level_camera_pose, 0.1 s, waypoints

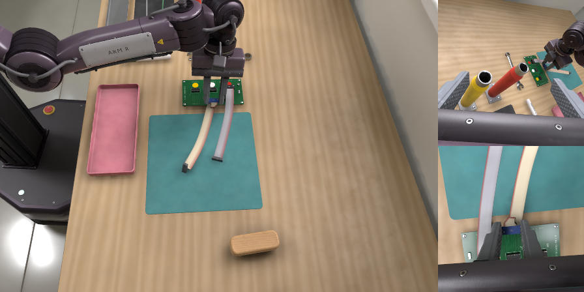R 11 654 491, -6 96 -29, -100 -7 -5, 24. L -86 427 860, 61 56 -56, -40 -39 -83, 110. Camera 693, 3 87 48, 100 -3 0
R503664373494596471400493495024 L478607465561556444460461417110

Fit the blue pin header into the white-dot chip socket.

R502664375499596472400497494000 L479607465561556444460461417110
